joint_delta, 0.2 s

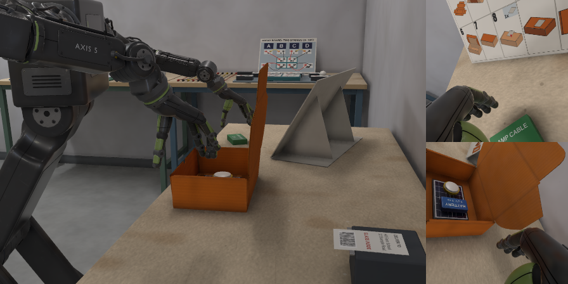R joints 53 99 -69 142 71 -40 16, 313 -278 176, 0 0 -100, 82 57 0, 96, tips 15 -10 124, 21 103 125, 4 104 125, -13 105 122, -28 104 103. L joints 28 74 -43 90 56 -43 32, 488 490 73, 1 0 -100, -98 -19 0, 92, tips 15 7 124, 21 -100 126, 4 -100 125, -13 -100 122, -27 -97 106. Torso joints 465. Base. Camera 350 -1156 434, 3 97 -25, 100 -4 -2

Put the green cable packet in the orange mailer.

Rt500500500i500502500m500500500r500500500l500500500 L477462489459464540506499t500500500m500500500r500500500l499497499
